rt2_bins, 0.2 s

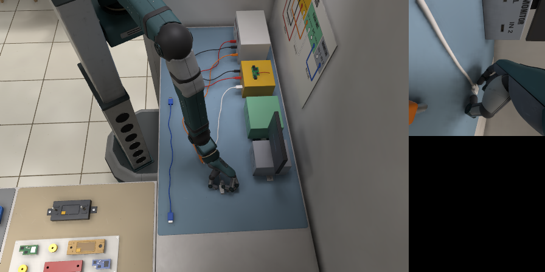R 74 -632 1, -49 -51 -71, 72 -69 0, 18, tips 17 24 106, 17 70 108, 6 43 74. Base. Camera -171 -873 1076, 26 39 -88, 85 -53 1

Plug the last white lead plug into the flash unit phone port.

0 128 128 128 128 128 128 228 128 130 128 129 126 128 128 128 128 128 128 128
